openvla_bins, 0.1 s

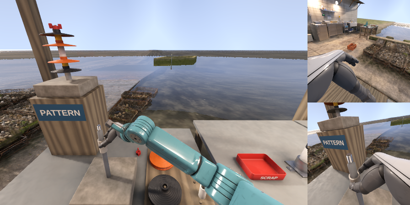R -205 159 522, -75 64 18, -11 -39 92, 15, tips 16 25 125, 15 65 126, 6 44 71. L -485 147 134, -54 47 70, 65 -29 70, 96, tips 15 12 123, 21 -106 124, 4 -106 125. Base. Head -16 23. Camera 604, 0 -92 -39

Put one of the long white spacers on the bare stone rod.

128 144 135 128 128 128 0 128 128 128 128 128 128 128 128 128 128 128 128 128 128 128 255 128 128 128 128 128 128 128 128 128 128 128 128 128 128
